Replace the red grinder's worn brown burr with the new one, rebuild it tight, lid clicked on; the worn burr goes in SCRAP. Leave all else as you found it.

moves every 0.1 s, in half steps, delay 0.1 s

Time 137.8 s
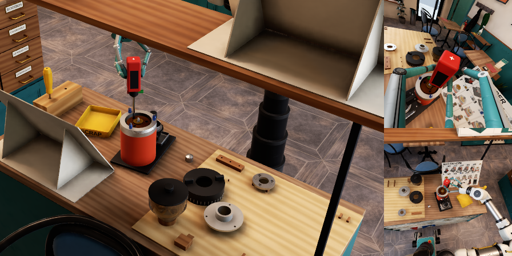C536 R461713606516549415402503483030t500461698i511509695m494509695e474679754

hold
hold
hold
Rm508469489
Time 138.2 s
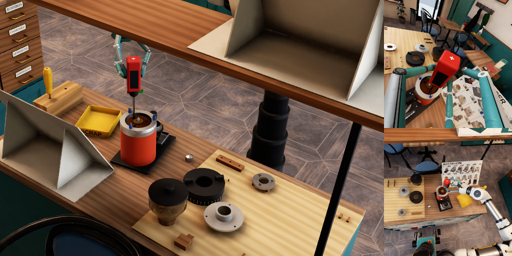C536 R461713606516549415402503483030t500461698i511509695m494509695e474679754

R503510499
hold
hold
hold
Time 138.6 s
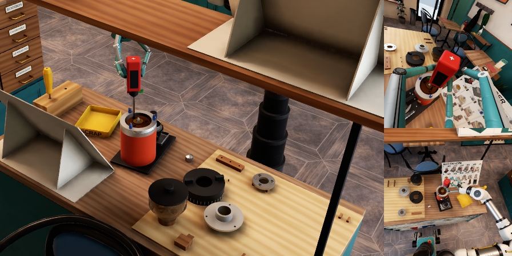C536 R461713606516549415402503483030t500461698i511509695m494509695e473679754

hold
hold
R504510500
hold
